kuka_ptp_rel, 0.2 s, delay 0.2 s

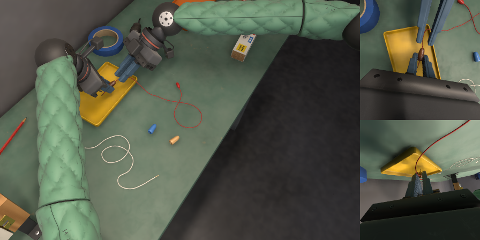R joints 97 55 -105 84 137 -47 120, 934 -327 913, 29 71 -64, -92 38 0, 13. L joints 84 -7 -75 39 101 -83 -69, 953 -283 894, -19 -46 -87, -92 39 0, 14. Torso joints 551. Camera 529 83 1623, 22 -46 -86, -84 -54 7

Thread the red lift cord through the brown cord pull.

R: PTP_REL {A1 3.34, A2 2.69, A3 -1.54, A4 1.51, A5 0.92, A6 -2.09, A7 -0.09}
L: PTP_REL {A1 1.54, A2 -1.31, A3 -2.85, A4 -0.72, A5 -2.60, A6 -1.54, A7 1.39}
L: GRIP(11.0)
SET_torso({t1 -3.4})
